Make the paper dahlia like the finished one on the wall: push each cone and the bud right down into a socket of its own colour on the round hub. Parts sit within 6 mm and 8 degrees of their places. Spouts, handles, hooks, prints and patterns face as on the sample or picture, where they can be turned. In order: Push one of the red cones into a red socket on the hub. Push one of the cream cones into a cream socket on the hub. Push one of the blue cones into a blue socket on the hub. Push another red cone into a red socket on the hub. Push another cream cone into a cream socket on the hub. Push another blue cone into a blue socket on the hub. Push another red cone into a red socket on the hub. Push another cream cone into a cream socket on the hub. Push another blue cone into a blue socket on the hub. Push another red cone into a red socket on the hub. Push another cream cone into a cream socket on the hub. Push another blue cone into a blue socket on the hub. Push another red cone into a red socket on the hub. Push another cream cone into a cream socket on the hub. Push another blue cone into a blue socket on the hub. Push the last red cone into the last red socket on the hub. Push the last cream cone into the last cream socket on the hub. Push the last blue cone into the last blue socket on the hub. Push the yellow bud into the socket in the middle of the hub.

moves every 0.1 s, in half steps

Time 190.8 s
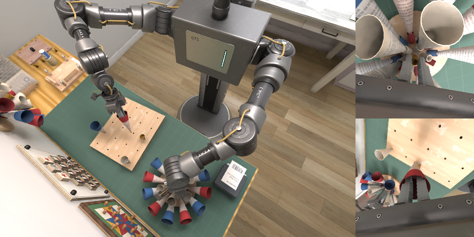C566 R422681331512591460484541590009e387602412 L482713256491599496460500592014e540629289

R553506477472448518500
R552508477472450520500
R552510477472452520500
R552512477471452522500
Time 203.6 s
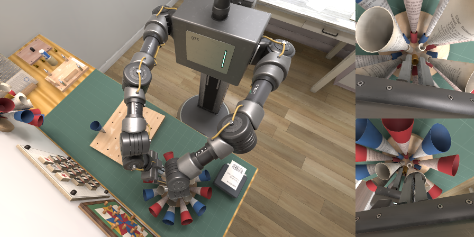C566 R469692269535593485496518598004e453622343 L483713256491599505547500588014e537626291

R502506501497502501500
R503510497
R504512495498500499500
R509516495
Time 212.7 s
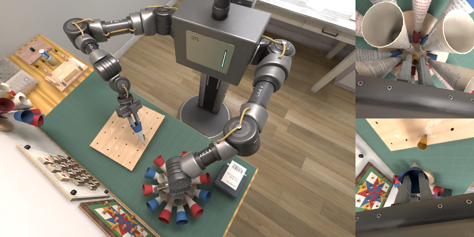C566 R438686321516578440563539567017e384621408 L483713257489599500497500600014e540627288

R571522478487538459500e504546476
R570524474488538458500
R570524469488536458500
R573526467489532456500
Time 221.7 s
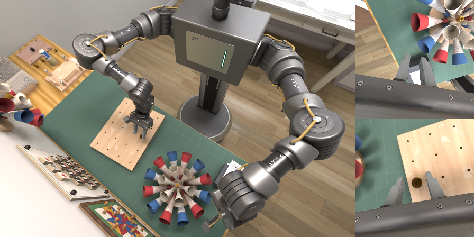C566 R434703317470583452415500553044e409611370 L523679237490599495463501593021e575602281

R502524501502500501500
R502536501
R500540500
R500540500
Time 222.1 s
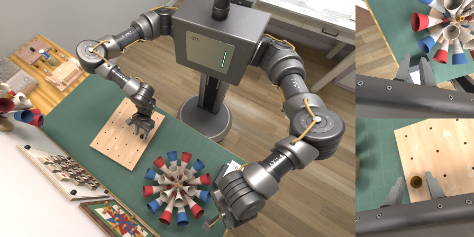C566 R435710317470583453415499553044e409617368 L523679237490599495463501593021e575602281

R500532500
R499520502500500500494
R500510500
hold
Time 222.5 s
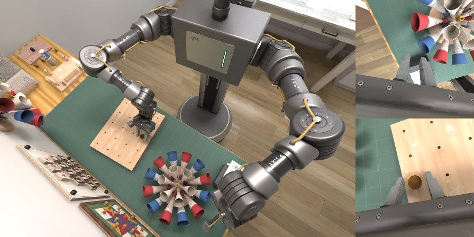C566 R435715317470583453415499553041e409621368 L523679237490599495463501593021e575602281

R502502501500500500494
R500500500500500500494
R499500502501500498494
R499498502501500498494
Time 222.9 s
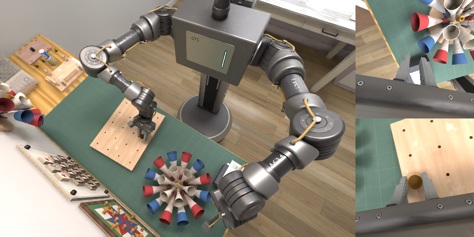C566 R435716317470583453415500553029e409622368 L523679237490599495463501593021e575602281

R500498500500500500494
R500500500499500502494
hold
R500500500500500500494
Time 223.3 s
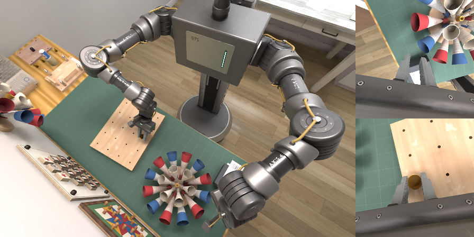C566 R435716317470583453415499553025e409622368 L523679237490599495463501593021e575602281

hold
hold
hold
R500498500
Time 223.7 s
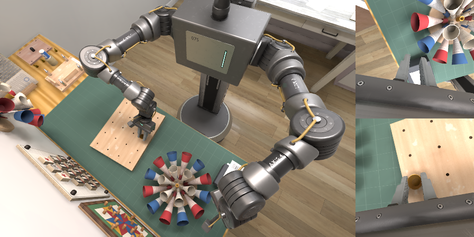C566 R435715317470583453415499553025e409622368 L523679237490599495463501593021e575602281

R500486500e502484501
R503470499e504470502
R507446494e508456501
R513428486500498500500e514440502
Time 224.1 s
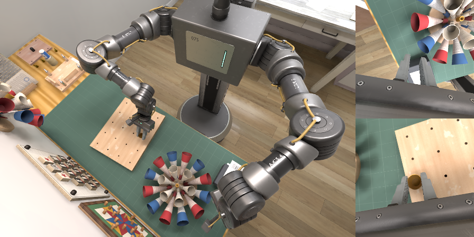C566 R435707316470583453415500553025e410616368 L523679237490599495463501593021e575602281

R528424466503492503500
R544426445506486507500
R554436432506480507500
R561444424507474505500
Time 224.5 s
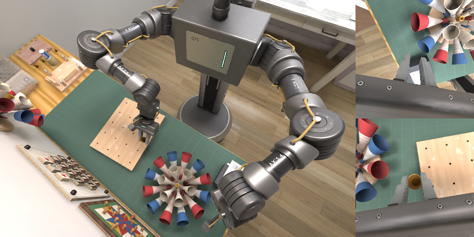C566 R445692303473584453409494542025e418604364 L524679237490599495463501593021e575602281

R560452422504468500500
R561456420502462494500
R562460418501460494500e523490488
R564464414501460494500
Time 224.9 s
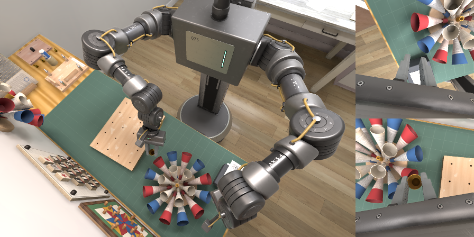C566 R459682285489586450401496515025e425601360 L523679237491599495463501593021e575602281

R566468413499460493500
R568474414497460492500
R568484414494460493500
R567496416494460493500
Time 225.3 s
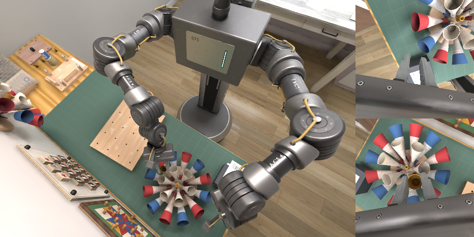C566 R474678266509585448401501484025e434603354 L523679237490599495463501593021e575602281

R562516422495468496500
R552536435496480500500
R534558458496490500500
R515570480497496501500
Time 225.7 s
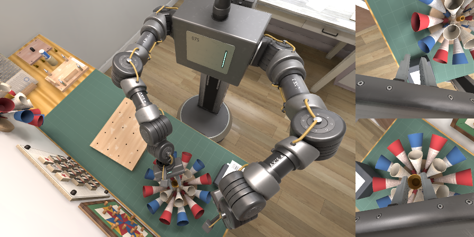C566 R484687254517584448404501471025e446613347 L524679237490599495463501593021e575602281

R502562494
R498542499
R499520502
hold
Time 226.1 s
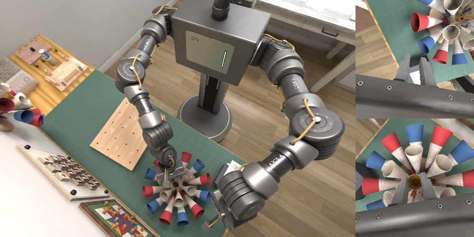C566 R484694254517584448404500470025e447619345 L523679237490599495463501593021e575602281

hold
hold
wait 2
R498500499500502500500
R498502499500506500500
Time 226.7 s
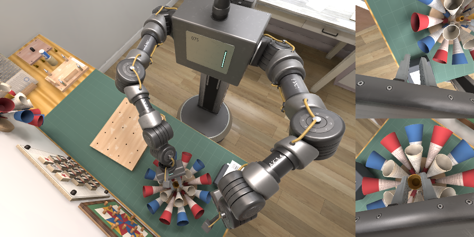C566 R484694254516584448404500471025e447619345 L523679237490599495463501593021e575602281

R498508499500510500500
R498512499499510502500
R498514499
R500516500500502500500
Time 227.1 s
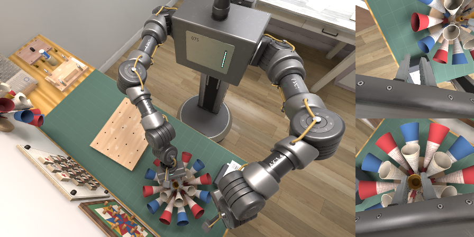C566 R483697254512584447403500477025e448621345 L523679237490599495463501593021e575602281

R500518500
R500520500
R499522502
R499530502
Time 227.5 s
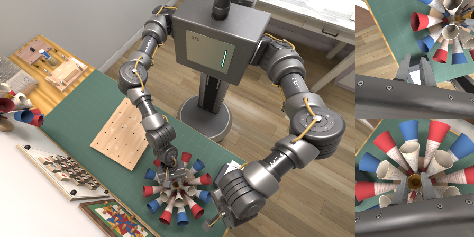C566 R484699254512583445403500478025e448623344 L524678237490599495463501593021e575602281

R499534502
R497536501
R499538502
R499538502
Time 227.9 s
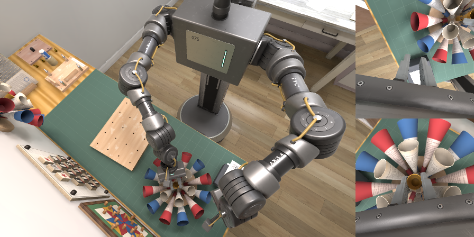C566 R483701254512582445403500478026e448624344 L524678237490599495463501593021e575602281

R502536501
R502536501
hold
hold
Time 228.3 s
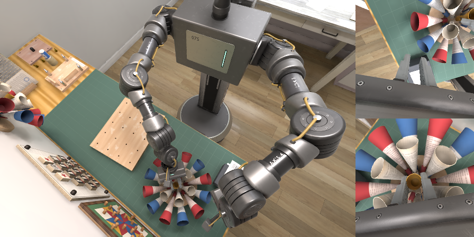C566 R483703254512582445403500478025e448626344 L524678237490599495463501593021e575602281

R501520503
R501512503
R501506503
R502500501504500500511
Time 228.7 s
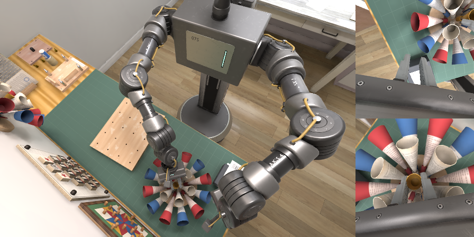C566 R483703254512583446403500478025e448625344 L524679237490599495463501593021e575602281

R502498501
hold
R497496501
hold
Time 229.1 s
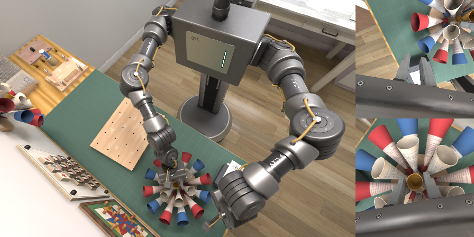C566 R483703254512584447403500478036e449625344 L524679237490599495463501593021e575602281

hold
hold
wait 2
R500494500
R502484501e501480503
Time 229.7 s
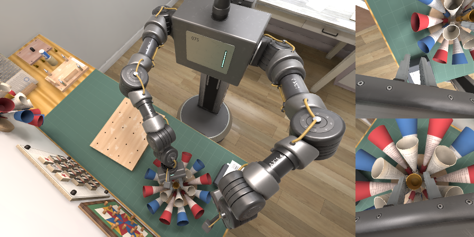C566 R483702254512584447403500478036e449625344 L523679237490599495463501593021e575602281

R501472503
R501466503
R500472500
R500480500500500500494
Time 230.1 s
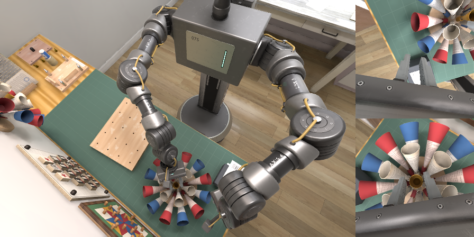C566 R483696254512584447403500478036e449619345 L524679237490599495463501593021e575602281

hold
R500498500500500500494
hold
R500500500500500500494
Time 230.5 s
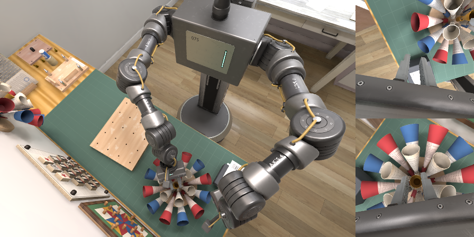C566 R483695254512584447403500478026e449619345 L523679237490599495463501593021e575602281

R500504500
R499510502498500499494
R499514502
R502516501500500500500
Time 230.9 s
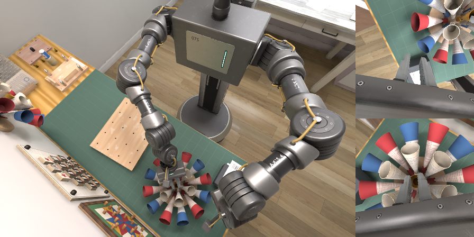C566 R483696254513583446403500478014e448620345 L524679237490599495463501593021e575602281

R502516501
R502520501
R502526501
R499530502
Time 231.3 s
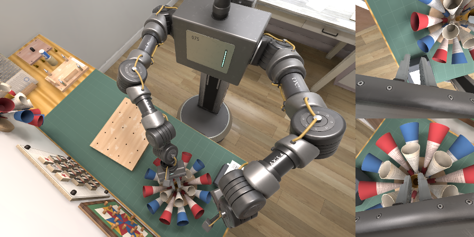C566 R484697254512583445402500478014e448620345 L524678237490599495463501593021e575602281

R499536502
R500538500
R500538500
R500536500
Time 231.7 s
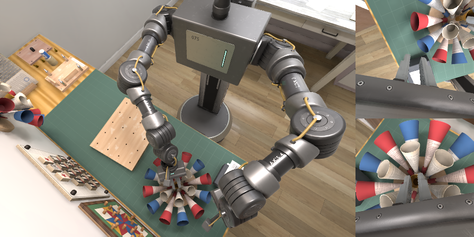C566 R484699254513582445402500478014e448622345 L524678237490599495463501593021e575602281

R499534502
hold
R499526502
R499520502
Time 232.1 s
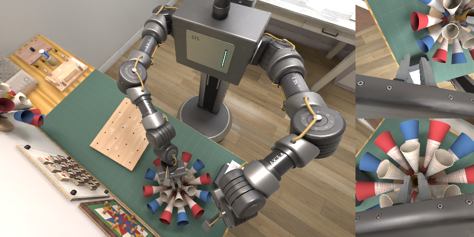C566 R484699254513582444402500478014e448622345 L524678237490599495463501593021e575602281

R500512500
R500504500
R500492500
R500480500
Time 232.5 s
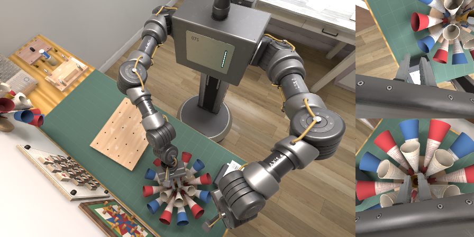C566 R484698254512583446403500478014e448621345 L524679237490599495463501593021e575602281

R500480500
hold
hold
hold
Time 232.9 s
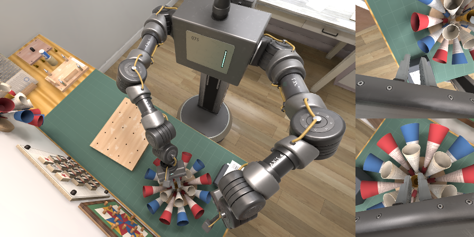C566 R484695254512584446403500478014e449619345 L523678237490599495463501593021e575602281

R500492500
R499480502
R499464502
R500448504500500500526
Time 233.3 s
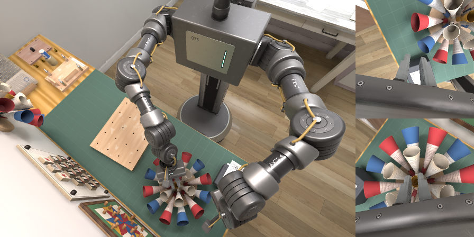C566 R484691254512583446403500478014e448616345 L523679237490599495463501593021e575602281

R498430510
R496416518
R494406530
R491404540
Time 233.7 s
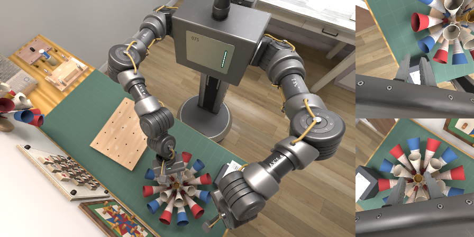C566 R483674258512584446403500478040e445604349 L524679237490599496463501593021e575602281

R490408544
R490418544
R490434537
R494450530
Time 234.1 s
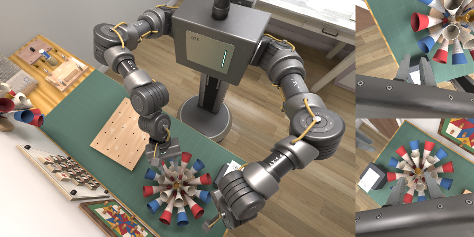C566 R481655267512583446403500478040e439592357 L523679237490599495463501593021e575602281

R496468520
R497480512
R498492506
R499496502
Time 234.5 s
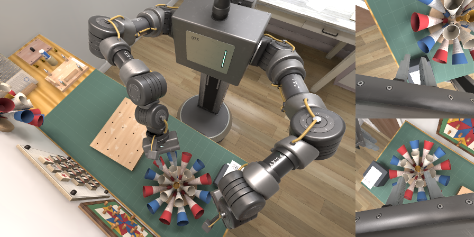C566 R480650270512584446403500478040e438588359 L523679237490599495463501593021e575602281

hold
R500500500
hold
hold
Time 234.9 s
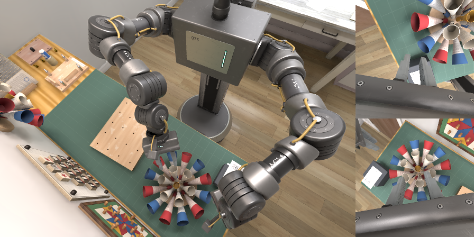C566 R480650270512584447403500478040e438588359 L523679237490599495463501593021e575602281

hold
hold
hold
hold
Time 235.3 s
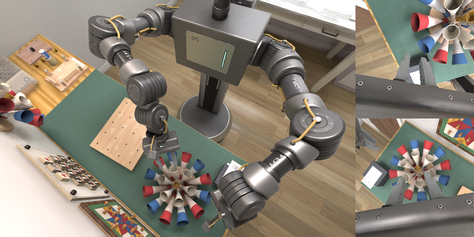C566 R480650270512584447403500478040e438588359 L523679237490599495463501593021e575602281

done
